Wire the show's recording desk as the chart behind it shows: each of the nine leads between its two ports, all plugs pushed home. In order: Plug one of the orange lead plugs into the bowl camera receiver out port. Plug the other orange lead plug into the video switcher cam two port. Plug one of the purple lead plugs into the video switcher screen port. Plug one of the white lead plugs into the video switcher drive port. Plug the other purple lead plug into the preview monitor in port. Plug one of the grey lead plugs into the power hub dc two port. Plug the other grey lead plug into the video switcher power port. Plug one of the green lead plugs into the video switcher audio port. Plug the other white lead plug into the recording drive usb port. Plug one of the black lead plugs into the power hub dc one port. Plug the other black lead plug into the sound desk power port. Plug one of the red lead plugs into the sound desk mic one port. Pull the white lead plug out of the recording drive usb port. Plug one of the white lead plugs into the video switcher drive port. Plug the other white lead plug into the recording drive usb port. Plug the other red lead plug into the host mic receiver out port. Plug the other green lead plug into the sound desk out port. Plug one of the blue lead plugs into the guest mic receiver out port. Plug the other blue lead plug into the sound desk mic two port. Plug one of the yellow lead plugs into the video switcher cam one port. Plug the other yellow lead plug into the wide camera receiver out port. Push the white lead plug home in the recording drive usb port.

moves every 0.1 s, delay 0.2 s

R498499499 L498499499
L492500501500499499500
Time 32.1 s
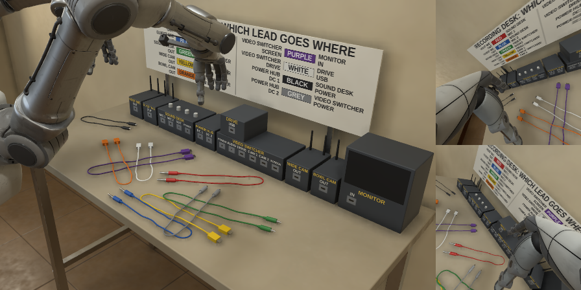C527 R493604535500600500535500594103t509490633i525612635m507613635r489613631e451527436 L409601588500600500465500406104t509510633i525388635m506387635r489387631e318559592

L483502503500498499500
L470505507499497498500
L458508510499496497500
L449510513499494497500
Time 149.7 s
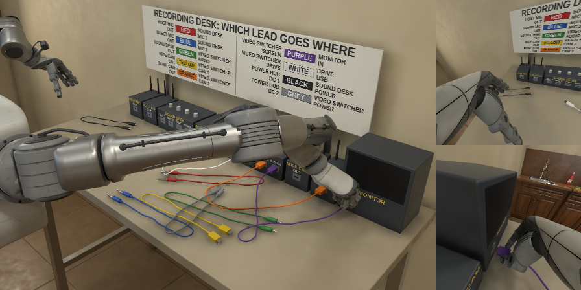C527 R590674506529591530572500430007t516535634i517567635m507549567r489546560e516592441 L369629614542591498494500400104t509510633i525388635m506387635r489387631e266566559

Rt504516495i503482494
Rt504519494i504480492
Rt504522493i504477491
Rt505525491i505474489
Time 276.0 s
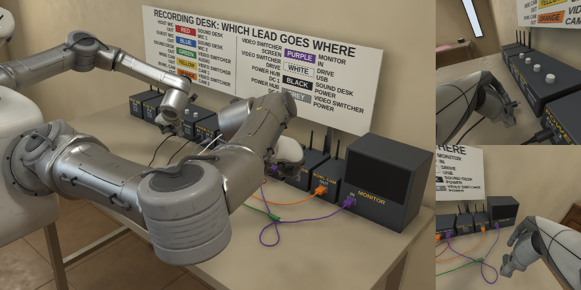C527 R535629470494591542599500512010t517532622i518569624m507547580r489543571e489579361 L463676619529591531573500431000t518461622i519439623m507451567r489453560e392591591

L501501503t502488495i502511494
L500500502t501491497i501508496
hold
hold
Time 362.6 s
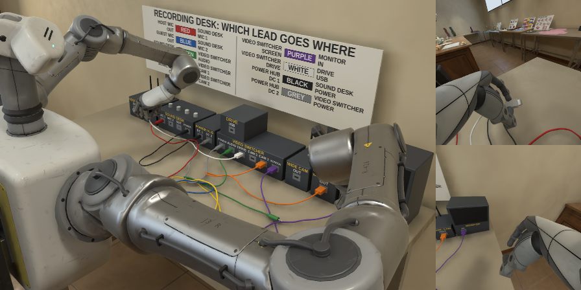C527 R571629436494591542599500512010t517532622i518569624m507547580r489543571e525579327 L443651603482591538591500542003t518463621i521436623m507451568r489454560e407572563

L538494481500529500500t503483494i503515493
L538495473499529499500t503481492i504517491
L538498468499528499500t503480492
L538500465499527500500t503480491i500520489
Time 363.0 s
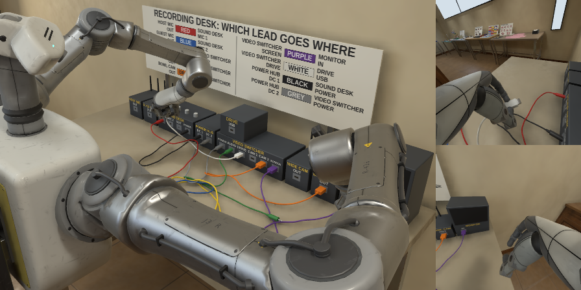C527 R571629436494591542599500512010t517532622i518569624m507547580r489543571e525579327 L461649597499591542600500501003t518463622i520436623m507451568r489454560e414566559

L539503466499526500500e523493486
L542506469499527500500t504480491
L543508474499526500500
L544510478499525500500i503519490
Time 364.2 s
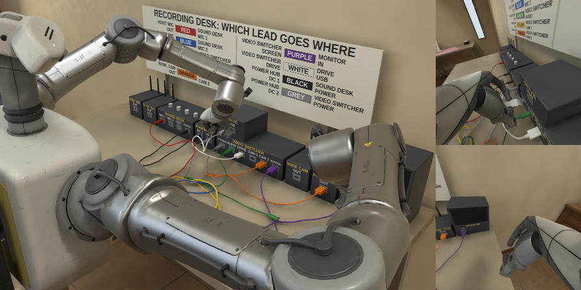C527 R571629436494591542599500512010t517532622i518569624m507547580r489543571e525578327 L504658581526592529574500433002t518462621i524436623m507451568r489454560e435572548

L500500503t505491497i498509496
Lt505490497i501508497
L498499501t505490497
Lt505490497
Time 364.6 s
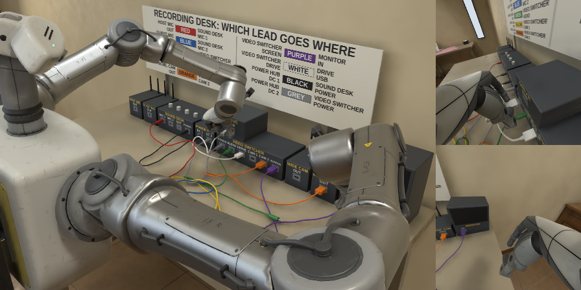C527 R571629436494591542599500512010t517532622i518569624m507547580r489543571e525578327 L506658583526592529574500433003t517463622i519435623m507451568r489454560e435573548

Lt505490496
Lt505490496i501509496
Lt505490496
L500499501t505490497
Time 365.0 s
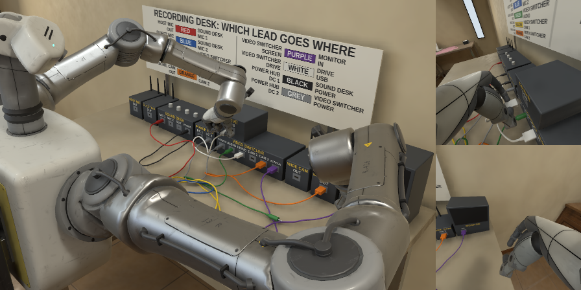C527 R571629436494591542599500512010t517532622i518569624m507547580r489543571e525578327 L505658583526592529574500433003t518463622i519435624m507451568r489454560e435573548

L503499503499501500500t505490497
L505499505499502501500t505490497
L504499505t505490497
L502499504t505490496
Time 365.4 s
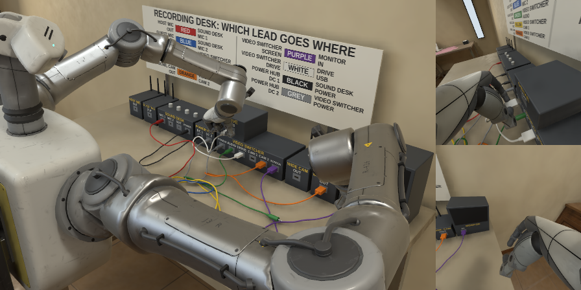C527 R571629436494591542599500512010t517532622i518569624m507547580r489543571e525578327 L507658584526592528573500432003t517463622i518435624m507451568r489454560e436574548

L501499503500500499500t505490496
L501499503t505488496i502511495
Lt505486495i503513494
L501500503t505484494i503515493
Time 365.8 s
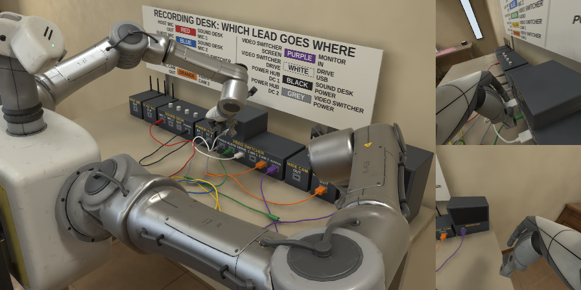C527 R571629435495591542599500512010t517532622i518569624m507547580r489543571e525578327 L508658585526593527573500431003t518463622i518435624m507451568r489454560e437575548

Lt505482493i503517492
Lt505480492i503519490
L500499502t505479491
L497500499t505479491
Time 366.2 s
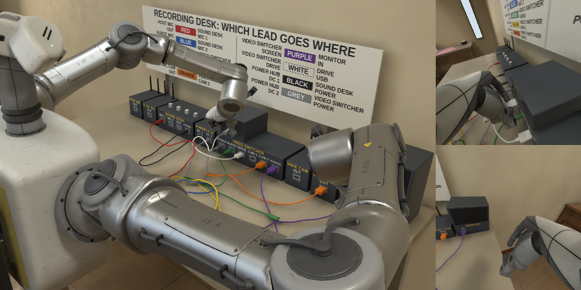C527 R571629435494591542599500512010t517532622i518569624m507547580r489543571e525578327 L508658585526593527573500432003t518463622i519435623m507451568r489454560e437575548

L496500498t505480491i502520489
L498500500
L500499502t505483493i501517491
L501499502t505489496i501511495m500500499
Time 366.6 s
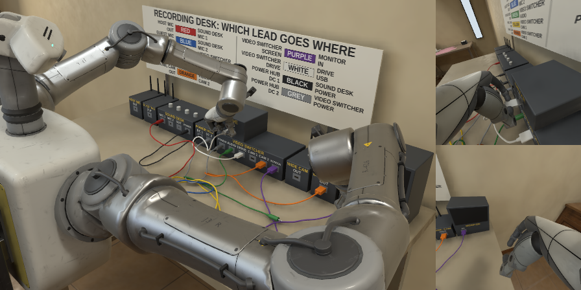C527 R572629436494591542599500512010t517532622i518569624m507547580r489543571e525578327 L507659584526592527573500431002t518462622i520435623m507451568r489454560e436574548

L501499502t505491497i501508497
Lt505489496i502510496
Lt505487496i502512495m500500501
Lt505485494i503515493
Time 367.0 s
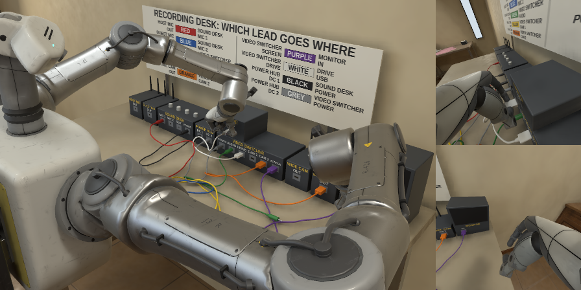C527 R571629436495591542599500512010t517532622i518569624m507547580r489543571e525578327 L508659585526593527573500431003t518463622i518435623m507451567r489454560e437575548

Lt505483494i503517492
L500499502t505480492i503519490
L502499504t505480491
L505499505t505481492i500521488
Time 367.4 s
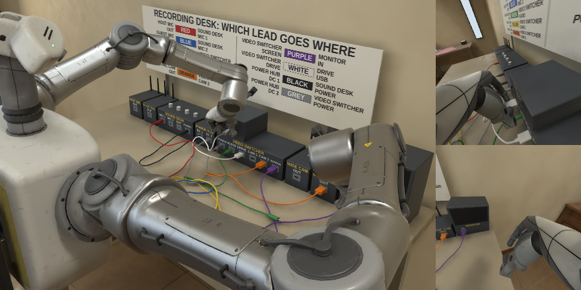C527 R571629436494591542599500512010t517532622i518569624m507547580r489543571e525578327 L508659585526593527573500431003t518462622i519435623m507451568r489454560e437575548

L507499504t505481492i491522486
L506500504t506481492
Lt507480491i501520489
Lt507479491i503519490
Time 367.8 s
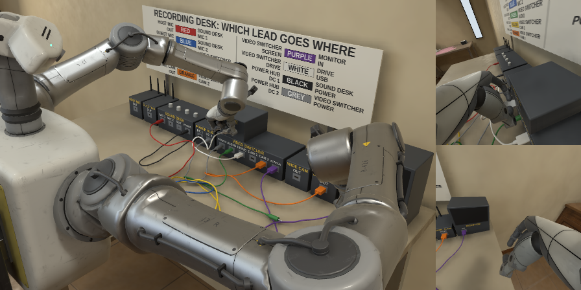C527 R571629436494591542599500512010t517532622i518569624m507547580r489543571e525578327 L509659587526593527573500432003t518462622i520435623m507451568r489454560e438576548

L500501502t507479491
L499501501t507479491i504518491
Lt507479491
Lt507479491
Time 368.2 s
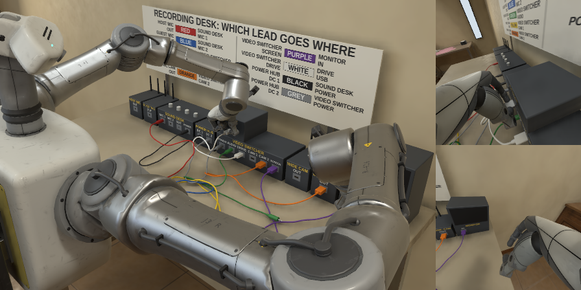C527 R571629436495591542599500512010t517532622i518569624m507547580r489543571e525578327 L510659587526592528573500431003t517463622i518435623m507451568r489454560e438576548

Lt507479491i503519490
L499500500t507479491
Lt507479491
Lt507479491
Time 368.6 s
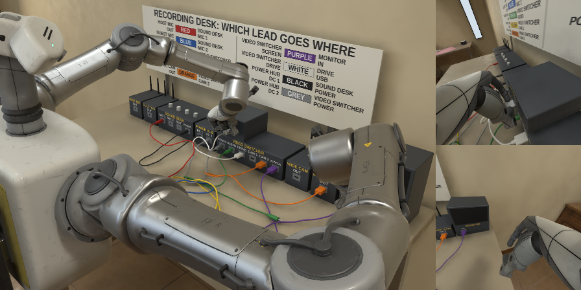C527 R571629436494591542599500512010t517532622i518569624m507547580r489543571e525578327 L509659587526592528573500431003t518463622i520435623m507451568r489454560e438576548

Lt505484494i502515493
Lt502494498i501505498
L499499500t500501500i501500500
Li500499500
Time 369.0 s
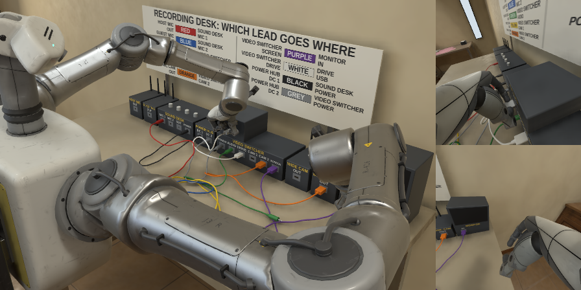C527 R571629436494591542599500512010t517532622i518569624m507547580r489543571e525578327 L509659587526592528573500431003t517463622i519435623m507451568r489454560e438576548

L498499499t500501500
L496500497i500499500
L493499495t500502500i500498500
L494499495i500498500
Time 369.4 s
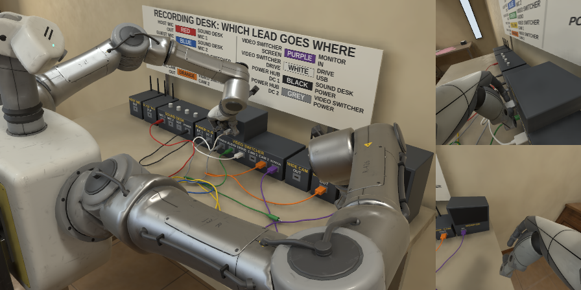C527 R572629436494591542599500512010t517532622i518569624m507547580r489543571e525578327 L509659586526592527573500431006t517465622i519434623m507451568r489454560e437576548

hold
Lt500501500m500501504r500501504
Lt500501500i499499500m500502507r500503506
Lm500502508r500503507
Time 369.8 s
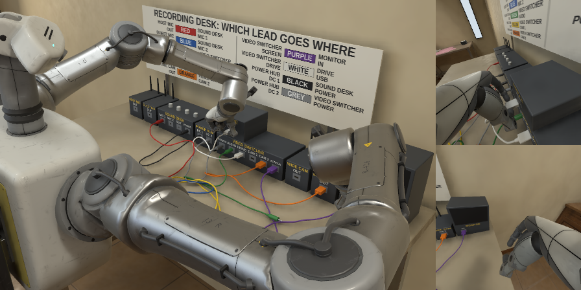C527 R571629436494591542599500512010t517532622i518569624m507547580r489543571e525578327 L508659585526592528573500431009t517467622i519432623m507451568r489454560e437575548

Lm500500507r500501506
Lt500498500i500501500m500499506r500500506
Lt501495500i501504500
hold
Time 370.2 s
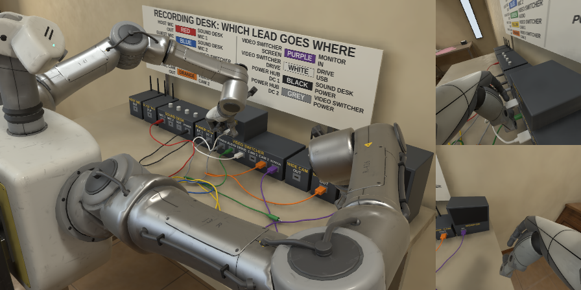C527 R571629436494591542599500512010t517532622i518569624m507547580r489543571e525578327 L508659585526593527573500431009t517467622i518431623m507453577r489457568e437575548

Lt501495500i500505500
Lt500497499i500503499
Lt501489496i502511495m500500497r500500497
Lt502482492i504518490
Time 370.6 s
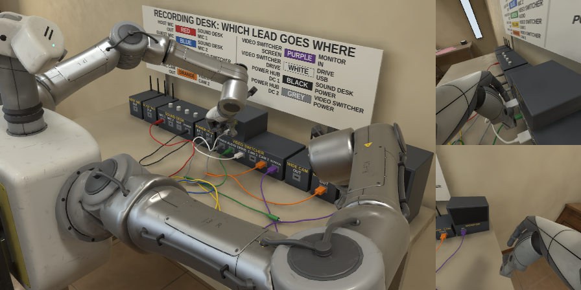C527 R571629436494591542599500512010t517532622i518569624m507547580r489543571e525578327 L508659585526593527573500431004t517464623i518434624m507453580r489456572e437575548

Lt502480491i504519489m500500496r500500497
Lt502480492i502520489m500500497r500500497
Lt502481492m500500497r500500497
Lt502480492m500500497r500500497
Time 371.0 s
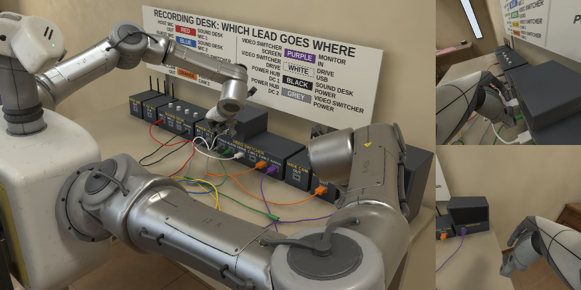C527 R571629436494591542599500512010t517532622i518569624m507547580r489543571e525578327 L508659585526593527573500432002t518462621i521435623m507452576r489456568e437575548

Lt502481492m500500497r500500497
Lt502481492m500500497r500499497
L500498500t502481492m500500497r500499497
L502498502t502481492m500500497
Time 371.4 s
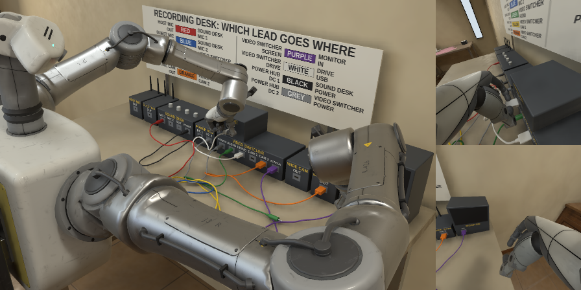C527 R571629436494591542599500512010t517532622i518569624m507547580r489543571e525578327 L508659585526593527573500432002t518461621i522435623m507452572r489456564e437575548

L504499505t502481492m500500497r500499498
L505499506
L506499506
Lt503481492m500499499r500499499
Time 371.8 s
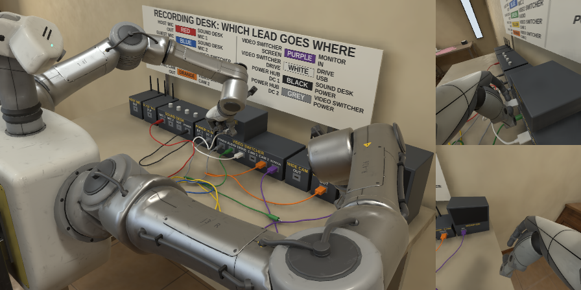C527 R571629435495591542599500512010t517532622i518569624m507547580r489543571e525578327 L508658586526593527573500432002t518461621i522435623m507452568r489455561e437576548

hold
L501500501
L500500501
L500500500
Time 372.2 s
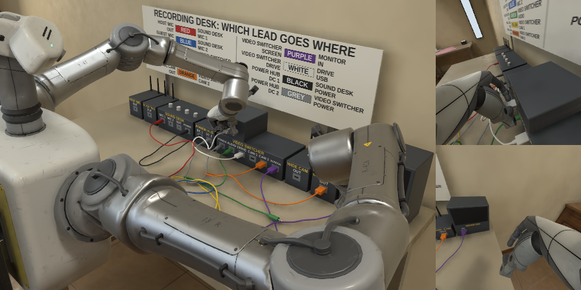C527 R571629436494591542599500512010t517532622i518569624m507547580r489543571e525578327 L509658586526592528573499432002t518461621i522435623m507451568r489454560e438576548

hold
hold
Lt502490497i499511495
Lt500499500i500501500
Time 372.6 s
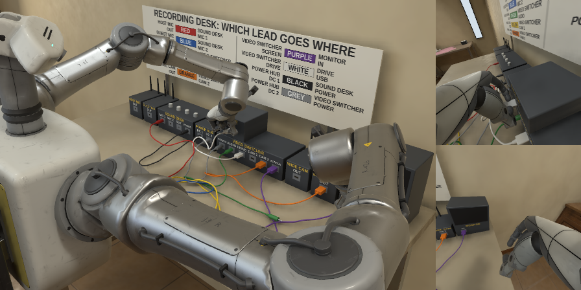C527 R571629436494591542599500512010t517532622i518569624m507547580r489543571e525578327 L509658586526592528573500432002t518461621i522435623m507451568r489454560e437576548

Lt500501500i501500500
Li501500500
Lt500501500i500500499
Li500499500
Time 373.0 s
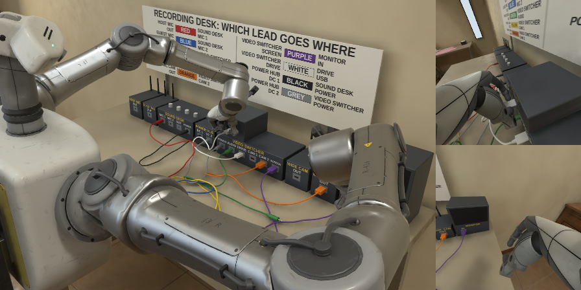C527 R572629436494591542599500512010t517532622i518569624m507547580r489543571e525578327 L509659586526592528573500432005t517463622i522433624m507451568r489454560e438576548

Lt500502500i500499500
hold
Li500499500
L498499499
L497499499
Lt500501500i499500500m500501504r500501504
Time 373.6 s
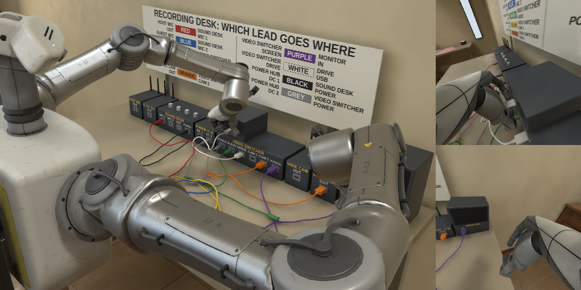C527 R571629436494591542599500512010t517532622i518569624m507547580r489543571e525578327 L509659586526593527573500431008t517465622i522431624m507451568r489454560e437576548

L497494499t500502500i498500500m500502507r500501506
L496486497i498500500m500501509r500501506
L490479491500499500500i498500500m500500507r500501506
L483474482500497500500i498500500m500500505r500501505
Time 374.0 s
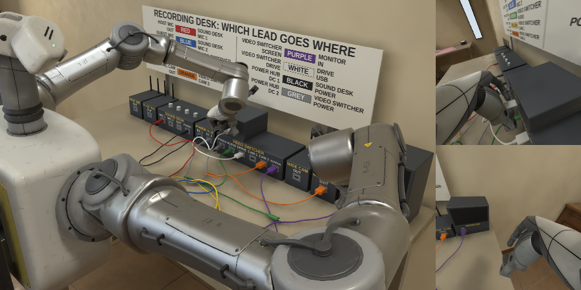C527 R571629436494591542599500512010t517532622i518569624m507547580r489543571e525578327 L509656586526592528573500431009t517467622i520431623m507453574r489455566e436574548

L480478475500491500500i498500500r500501504
L481490469500481500500m500500502
L485501467500473501500
L487506468499469501500e523514486
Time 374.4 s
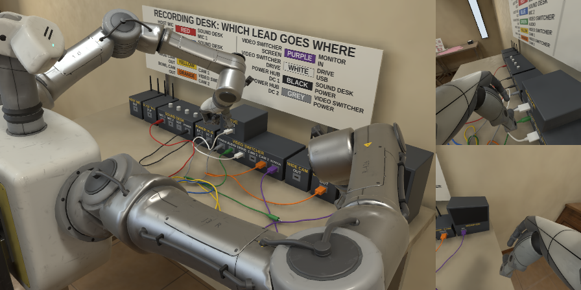C527 R571629436495591542599500512010t517532622i518569624m507547580r489543571e525578327 L502648576523592531581499442009t517467622i518431623m507453579r489456571e434567547

L487508468499468501500
L486508468500468501500
L486508468500469501500e516516490
L486507469500469500500e515512490
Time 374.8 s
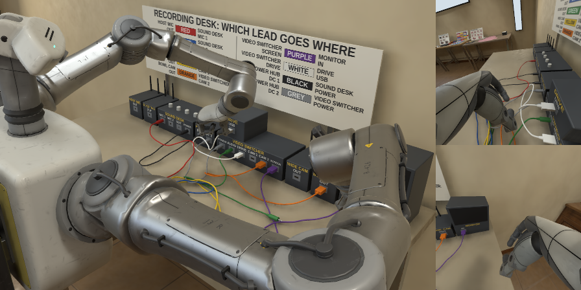C527 R572629436494591542599500512010t517532622i518569624m507547580r489543571e525579327 L496651563507592538598500482009t517467622i518431623m507453580r489456571e442572543

L487507469500469500500
L487508469500469500500e508514497
L487508472499470501500e505511498
L488506475499473500500
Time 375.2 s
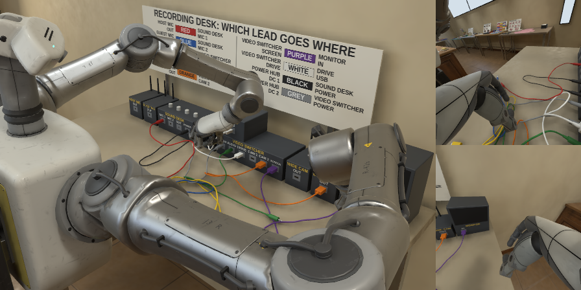C527 R571629436494591542599500512010t517532622i518569624m507547580r489543571e525578327 L491654551490592539597500526009t517467622i518431623m507453580r489456571e445576540

L490505479499478500500
L492504484500483500500
L494503489500488500500
L495501493499492500500
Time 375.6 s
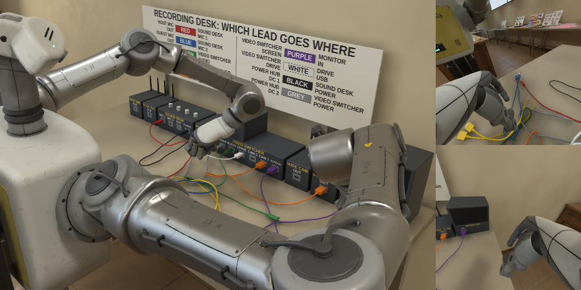C527 R571629436494591542599500512010t517532622i518569624m507547580r489543571e525578327 L487656542478592534584500555009t517467622i518431623m507453580r489456571e445578542

L496501495499495500500
L497501497499496500500
L498500498
hold
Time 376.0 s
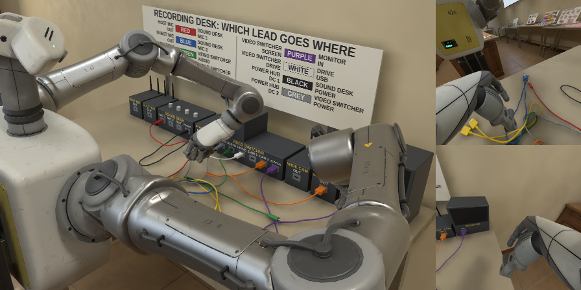C527 R571629436494591542599500512010t517532622i518569624m507547580r489543571e525578327 L486657539475592531578500562009t517467622i518431623m507453580r489456571e444580543

hold
hold
B500507500
B500521500
B501536500
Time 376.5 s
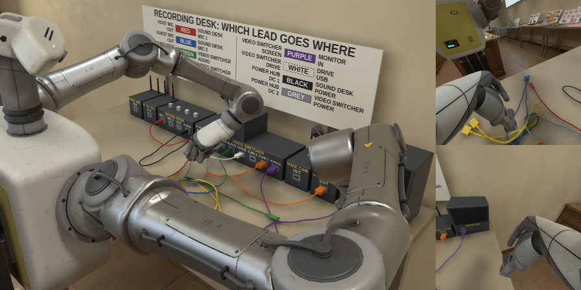C527 R571629436494590542599501512010t517532622i518569624m507547580r489543571e525578327 L485657539475592531578500563009t517467622i518431623m507453580r489456571e443580544

L494500504500500499500 B501548500
B501556500
B500561500
B501563500
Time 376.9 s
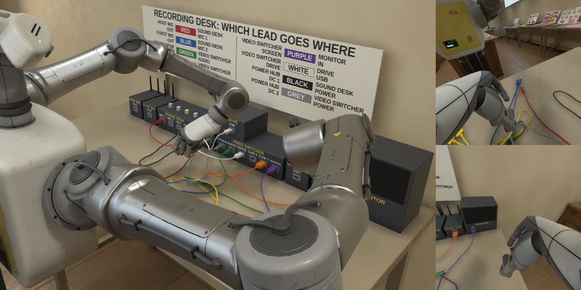C527 R557629449495591542599500512010t517532622i518569624m507547580r489543571e512578340 L471657553475592531578500563009t517467622i518431623m507453580r489456571e429579557

B501559500
B501552500
B500541501
B500528501
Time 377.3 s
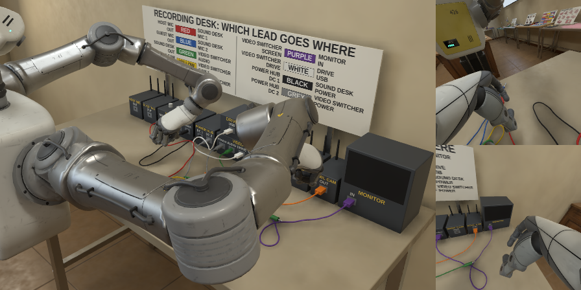C527 R540629466495591542599500512010t517532622i518569624m507547580r489543571e494579357 L454657569475592531578500563009t517467622i518431623m507453580r489456571e412580573

B500513500
hold
hold
hold
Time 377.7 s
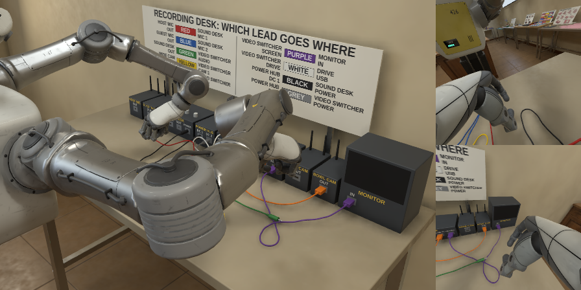C527 R534629471495591542599500512010t517532622i518569624m507547580r489543571e488579362 L448657574475592531578500563009t517467622i518431623m507453580r489456571e407580578

hold
hold
hold
hold
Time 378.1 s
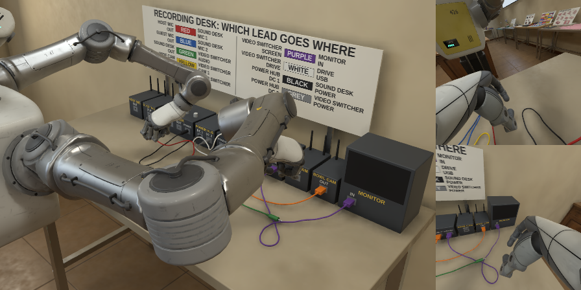C527 R535629471494591542599500512010t517532622i518569624m507547580r489543571e489578362 L449657574475592531578500563009t517467622i518431623m507453580r489456571e407580578

hold
L499500497500495500500t500501500
L498502495500489500500
L498504491500482500500
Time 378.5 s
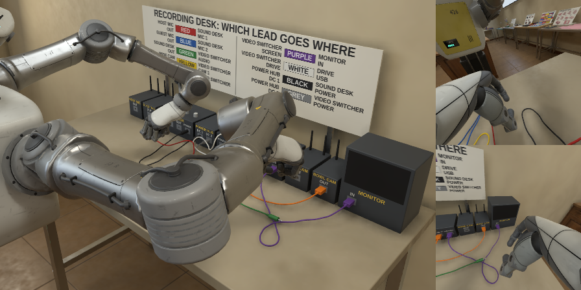C527 R535629471494591542599500512010t517532622i518569624m507547580r489543571e488579362 L449657573474592530576500564009t517467622i518431623m507453580r489456571e407580578

L499505488500477500500
L499505485500474500500
L498506485500472500500
L498506485500471501500
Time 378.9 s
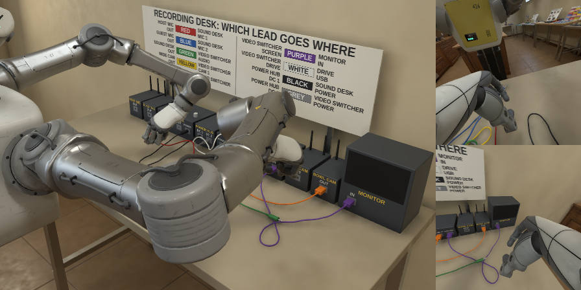C527 R535629471494591542599500512010t517532622i518569624m507547580r489543571e489578362 L449659568466591522554500584010t517468622i518431623m507453580r489456571e405584581

L498506485499471500500
L498506484499471500500
L497506484499471500500
L497506485500471500500e477502516
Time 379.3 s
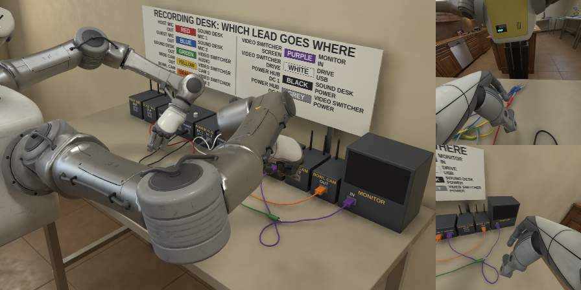C527 R535629471494591542599500512010t517532622i518569624m507547580r489543571e488579362 L448662561459591506515500599010t517468622i518431623m507453580r489456571e398587587

L497506485500471500500e476498515
L497508485499471500500
L496510485499472499500
L494517487500477499500
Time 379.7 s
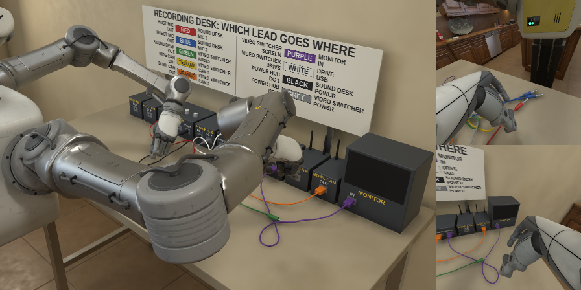C527 R535629471494591542599500512010t517532622i518569624m507547580r489543571e488578362 L448665554459590490475499597010t517468622i518431623m507453580r489456571e388587594

L493523489500483499500
L494523492499490500500
L495519495499495499500
L496513497500498499500
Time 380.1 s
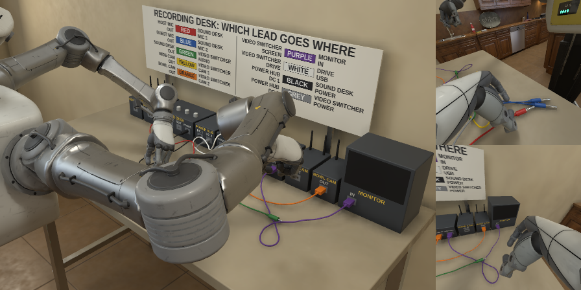C527 R535629471494591542599500512010t517532622i518569624m507547580r489543571e488578362 L446674549462590480451499587010t517468622i518431623m507453580r489456571e381590598

L496509499
R498498500 L497506499
hold
L498501500
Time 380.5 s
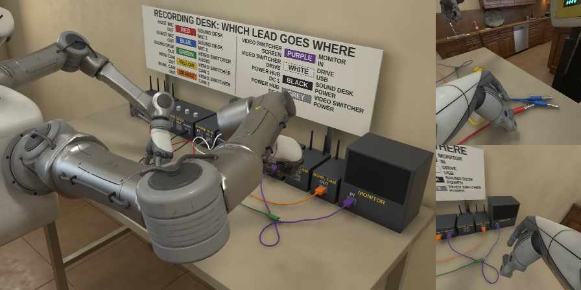C527 R535629471494591542599500512010t517532622i518569624m507547580r489543571e488578362 L445678548463591479450500586010t517468622i518431623m507453580r489456571e381593598

hold
hold
hold
L498505500500501500500
L496511500499502500500
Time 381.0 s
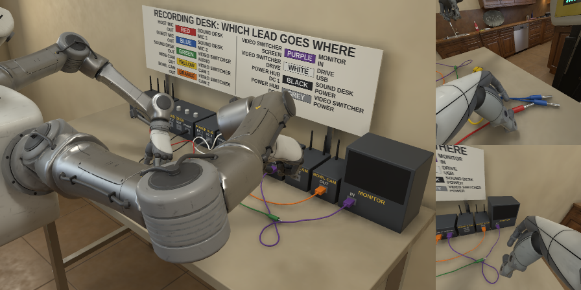C527 R535629471494591542599500512010t517532622i518569624m507547580r489543571e489578362 L445679548463591479450500586010t517468622i518431623m507453580r489456571e380593598

L494514499
L494513498
L495510498
L496507498
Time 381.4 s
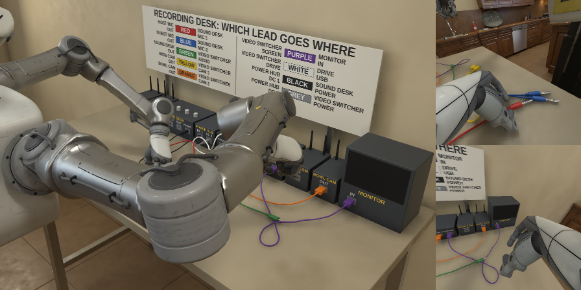C527 R535629471494591542599500512010t517532622i518569624m507547580r489543571e489578362 L444684548463590479451500587010t517468622i518431623m507453580r489456571e381597598

L496504498
L497503499
Lt500500501i500499501
hold
